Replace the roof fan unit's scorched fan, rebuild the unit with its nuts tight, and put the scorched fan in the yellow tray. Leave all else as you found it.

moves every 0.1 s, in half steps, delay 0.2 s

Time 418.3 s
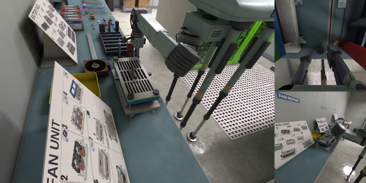C544 R508619442500600500467500594042e548565361

R500512500
hold
hold
R500500500
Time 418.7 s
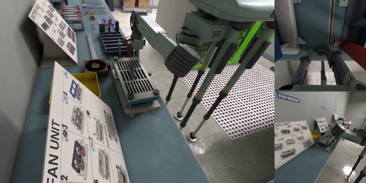C544 R508621442500600500467500594042e547566360

hold
R500500500500500500473
hold
hold
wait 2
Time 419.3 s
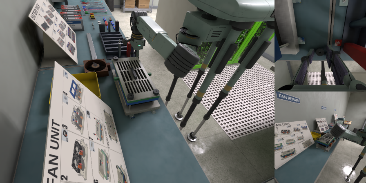C544 R508621442500600500467500594030e547566360

hold
hold
hold
R500498500
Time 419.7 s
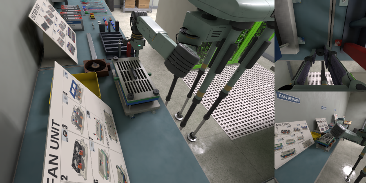C544 R508621442500600500467500594023e547566360

R499476498
R499446498500496500500
R500428494500470500500
R499426492500438500500e527454510
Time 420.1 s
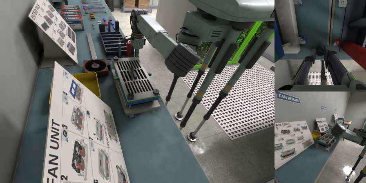C544 R508616441500600500466500594023e548564361

R499432485500410500500e528462510
R499440484499398498500e523474505
R501446477499392498500e526480502
R499448471500388500500e534482499
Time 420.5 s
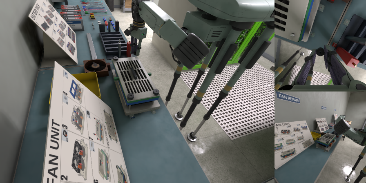C544 R508602439500600500422500563023e554556362

R500456462500388500500e556468503
R500464456500392500500e573452510
R500474449500410500500
R499484446500432500500e557486500
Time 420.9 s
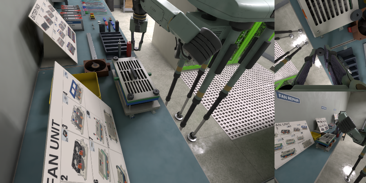C544 R508593432500600500401500489023e565550363

R499502448499462498500e534514489
R500516456499484498500e520526483
R499520473
R499518490
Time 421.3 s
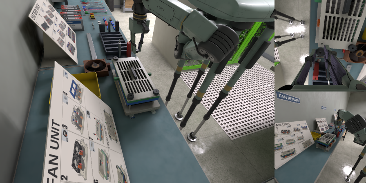C544 R508592421500600500410501457023e573550362

R499512498
hold
hold
hold
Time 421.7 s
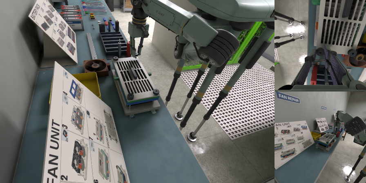C544 R508595420500600500409500458023e574551361

R500502500
R500506500
R500510500
R500510500
R500508500
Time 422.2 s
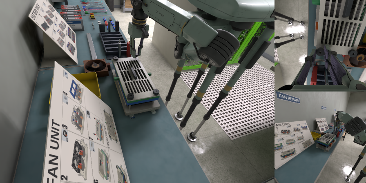C544 R508596420500600500409500458023e574552361

R498506501
hold
hold
R499498503501500502500
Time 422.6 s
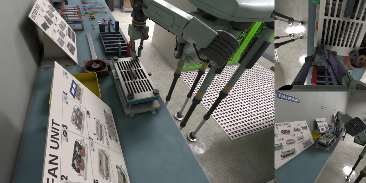C544 R508597420501600500409501458023e574552360

hold
hold
R498498501501548502500
R498500501501598502500e455566473
R498500501501626502500
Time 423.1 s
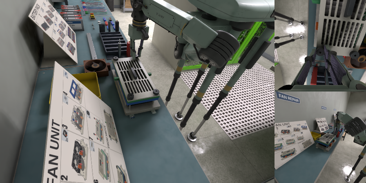C544 R509597420500600500406500467023e573554360

R496500501501628502500e468544485
R496500501501630502500e491512497
R496500501501626502500e500500500
R496500501501626502500e497506499
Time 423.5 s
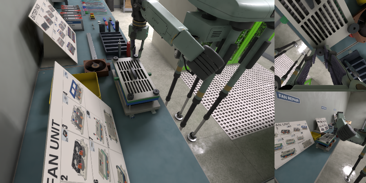C544 R509597420500600500415501553023e566563356

R496500501501628502500e498502501
R496500501500632500500e498500501
R496500501502628499500e498500501
R494500502502628499500e496504499
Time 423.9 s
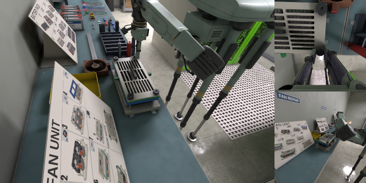C544 R509597420500600499476501597023e566564356

R495500504501628502500e503496501
R497500503503630501500e503496501
R497500503503630501500e500500500
R497500503503628501500e496506499
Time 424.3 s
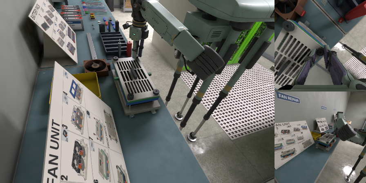C544 R509597419501600499569500572023e566563356

R497500503503628501500e496508499
R497500503502628499500e496504499
R497500503500630500500e497502499
R497500505500630500500e496498501
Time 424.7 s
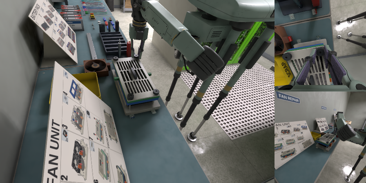C544 R508597419500600499600500493023e566564356

R499500503500628500500e503496501
R499500503502630499500e504496501
R499500503500630500500e503496501
R499500503500628500500e497502499
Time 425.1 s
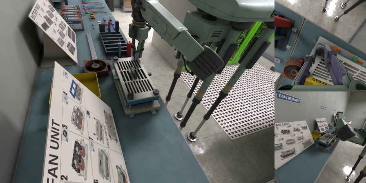C544 R508598420500600500556500417023e566564356

R499500503500628500500e488516496
R499500503500626500500e485520494
R499502503500620500500e479530492
R498502501500580500500
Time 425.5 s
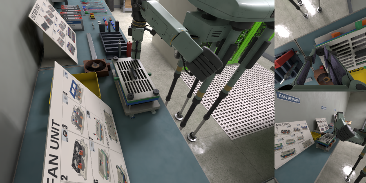C544 R508598420500600500471500404023e564566356

hold
hold
hold
R500500500
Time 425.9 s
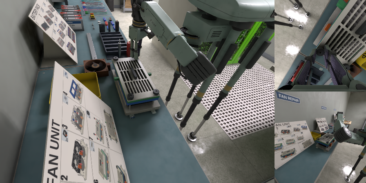C544 R508598420500600500440500420023e562569355

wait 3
R498500501500452500510
R498500501500402500509e547438514
R498500501500374500500
R500500500500372500500
R500500500501372502500e535456516
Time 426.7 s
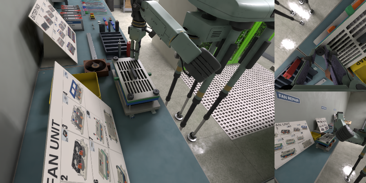C544 R508598420500600500479500402032e569559357

R500500500501374502500e511490503
R500500500501376502500e499504498
R500500500502372499500e500502500
R500498500502372499500e503498501
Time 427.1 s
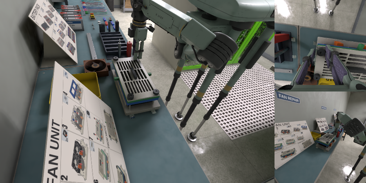C544 R508598420500600500563500422032e573554359

R500500500500372500500e503496501
R500500500500374500500e501498502
R500500500500374500500e497504499
R499500498500372500500e497506497
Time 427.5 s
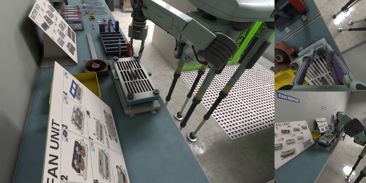C544 R508598420500600500600500500032e573553360

R500500500500376500500e499500498
R500500500500372500500e497502499
R500500500500374500500e497504499
R500500500500374500500e500502500
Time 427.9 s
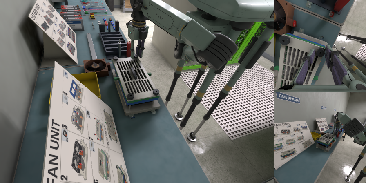C544 R508598420500600500562500578032e573554359

R500500500500372500500e505494503
R500498500500372500500e500500500
R500500500500372500500e499502498
R500500500500374500500e502500499
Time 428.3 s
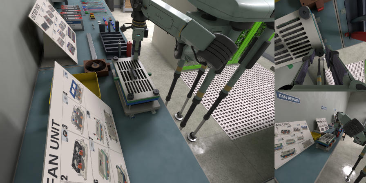C544 R508598420500600500478500598032e573554360

R500500500500374500500e505494503
R500500500500374500500e502500499
R500500500500376500500e500500500
R500500500500374500500e516478510
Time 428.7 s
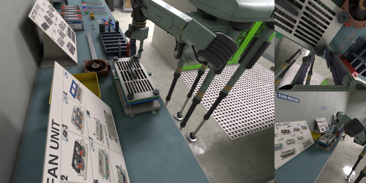C544 R508597420500600500410500544032e573554360

R500500500500382500500e516474511
R500500500500424500500
R500500500500468500500
hold
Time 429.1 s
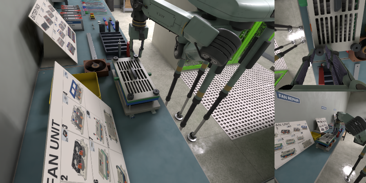C544 R508597420500600500407500463032e576550361

hold
R500500500500550500487e475540481
R500500500500600500500
R498502501502626499500
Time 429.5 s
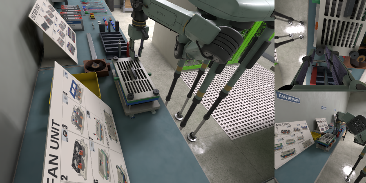C544 R508597420500600499409500459032e575551361

R500500500500626500500e460556480
R496500501501626502500e480526492
R496500501501628502500e491508499
R496500501500624500500e496502499
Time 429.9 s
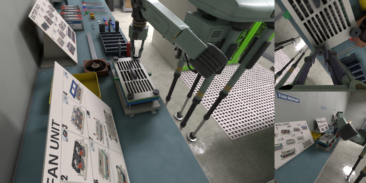C544 R509597420500600500410500543023e567563356

R496500501501626502500e494502502
R496500501501626502500e497504499
R496500501501626502500e497504499
R495500504501630502500e496500501
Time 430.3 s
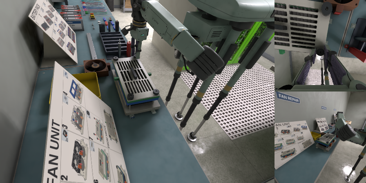C544 R509597420501600500476500597023e566564356

R495500504501626502500e504498499
R497500503503628501500e505494503
R497500503503628501500e505494503
R497500503501628502500e503496501
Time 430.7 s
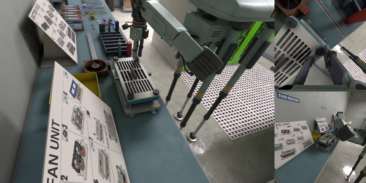C544 R509597419500600499560500580023e566564356

R497500503500626500500e498498501
R497500503500626500500e497502499
R497500503502626499500e497504499
R499500503502626499500e497504499
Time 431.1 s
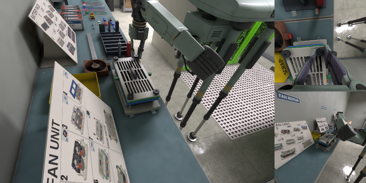C544 R508598419500600499600500502023e566564356

R499500503500626500500e503496501
R499500503501626502500e504496501
R499500503500628500500e502498499
R499502503500626500500e500498500
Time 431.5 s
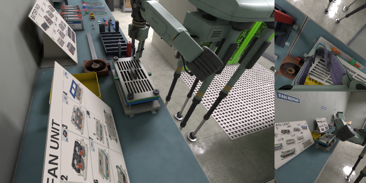C544 R508598420500600500564500424023e566564356

R499502503500628500500e500500500
R498502501500624500500e484522495
R498502501500616500500
R498502501500576500500
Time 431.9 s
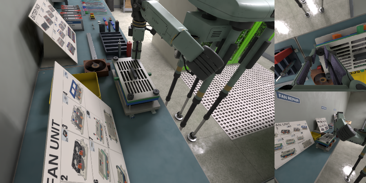C544 R508598420500600500480500402023e565566356

R498500501500532500500
hold
hold
R498500501501450502510e528468503
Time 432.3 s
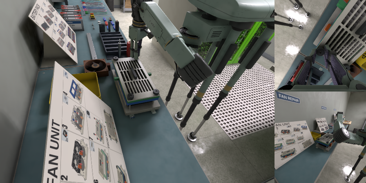C544 R508598420500600500439500420023e560571355

R498500501501400502509e554434512
R498500501500372500500
R500500500502374499500
R500500500501376502500e540448518
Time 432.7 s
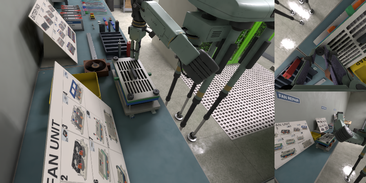C544 R508598420500600500479500402031e568561357

R499500498500374500500e520474510
R500500500500374500500e505494503
R500500500502372499500e503500501
R500500500501376502500e499504498
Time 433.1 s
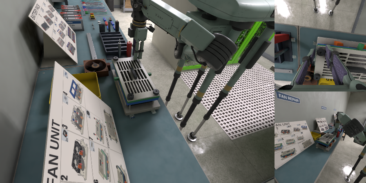C544 R508598420500600500563500423032e573554359

R500500500500374500500e499504496
R500500500500374500500e500500500
R500500500500372500500e503494503
R500500500500374500500e499502498
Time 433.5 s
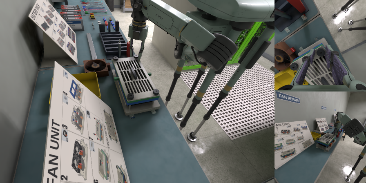C544 R508598420500600500600500500032e573554359

R500500500500372500500e497502499
R500500500500372500500e502500499
R500500500500374500500e505494503
R500498500500372500500e502500499
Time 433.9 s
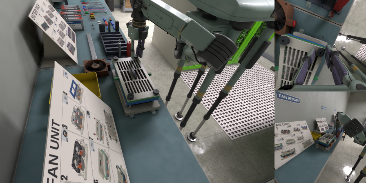C544 R508598420500600500563500578032e573554359

R500500500500374500500e499504498
R500500500500374500500e499502498
R500500500500374500500e500500500
R500500500500374500500e502498499
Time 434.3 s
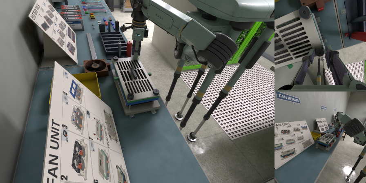C544 R508598420500600500478500598032e573554359

R500500500500374500500e497504499
R500500500500374500500e497504499
R500500500500376500500e500502500
R500500500500372500500e513480508
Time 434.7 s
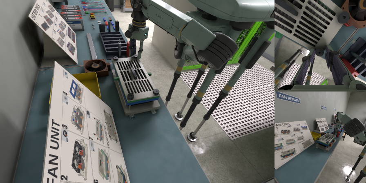C544 R508598420500600500411500545032e573554359

R500500500500380500500e513482508
R500500500500420500500e505492503
hold
hold
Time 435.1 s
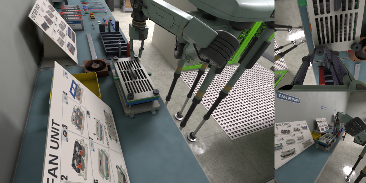C544 R508598420500600500407500463032e575552360

R500500500500500500500
R500500500
R500500500500508500486
R500500500500550500500
R500500500500596500500e456564475
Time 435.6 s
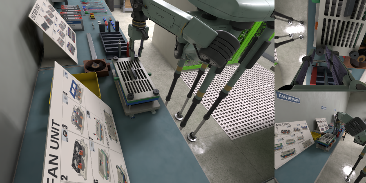C544 R508598420500600500410500457032e574552360

R500502500500620500500
R497502499500628500500e463550485
R497502499500628500500e485518494
R496502499501628502500e497504499
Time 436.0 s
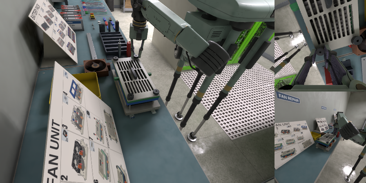C544 R509598420500600500402500521023e566564356

R496502499501628502500e500500500
R496502499501628502500e505494503
R496502501501626502500e505494503
R494502502501628502500e501498502
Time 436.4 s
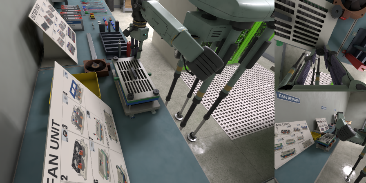C544 R509598420501600500455500589023e566564356

R494502502501628502500e499504498
R494502502501626502500e496504499
R494502502501628502500e494506500
R495502504500628500500e495506497
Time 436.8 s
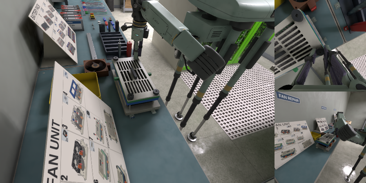C544 R509598419500600500541500591023e566564356

R495502504502628499500e496504499
R495502504502628499500e500498500
R497502503503628501500e505494503
R497502505503626501500e506496500
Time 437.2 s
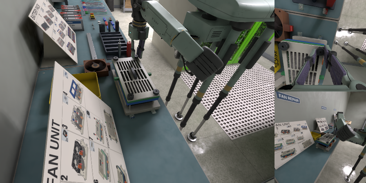C544 R509598419501600499597500524023e565564356

R497502505503628501500e503498501
R497502505500628500500e500498500
R499502504500626500500e497504499
R499502504502628499500e495508497
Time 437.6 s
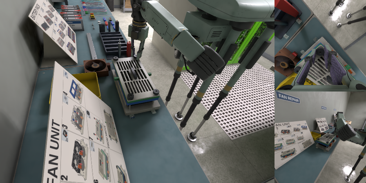C544 R508598419500600500580500440023e566563356

R499502503502628499500e495508497
R499502503502628499500e495508497
R499502503501628502500e480526496
R499502503501620502500e484526495
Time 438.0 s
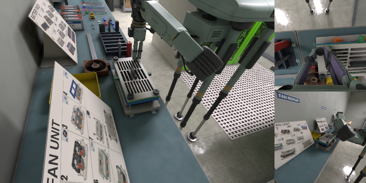C544 R508598420500600500504500400023e565565356

R501502502500578500500
hold
Re502498499
hold
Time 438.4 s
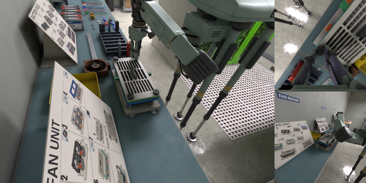C544 R508598420500600500440500420023e562569355

hold
R498502501502452499510
R498502501502402499509e547440514
R500500500500376500500
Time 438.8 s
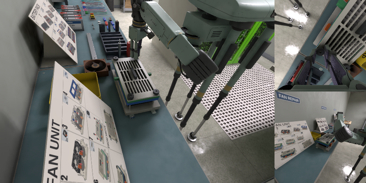C544 R508598420500600500442500419023e564566355

R502498499498372501500e548434524
R500500500500374500500e526466515
R500500500501374502500e504498501
R500498500501376502500e499506496
